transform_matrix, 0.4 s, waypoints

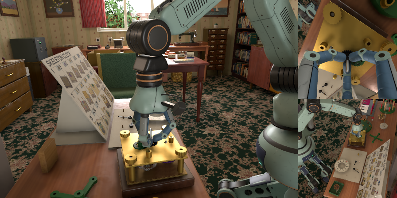R 352 382 84, -1 1 -100, 85 52 0, 8, tips 0 -12 131, 11 6 132, -11 6 132. Base. Camera 200 816 360, 32 -89 -33, -94 -33 -2
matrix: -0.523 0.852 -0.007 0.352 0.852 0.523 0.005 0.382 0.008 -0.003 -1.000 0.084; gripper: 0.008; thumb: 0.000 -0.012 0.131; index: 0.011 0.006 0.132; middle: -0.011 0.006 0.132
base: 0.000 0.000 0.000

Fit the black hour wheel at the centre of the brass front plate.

matrix: -0.523 0.852 -0.007 0.352 0.852 0.523 0.005 0.382 0.008 -0.004 -1.000 0.084; thumb: 0.000 -0.013 0.131; middle: -0.012 0.006 0.132
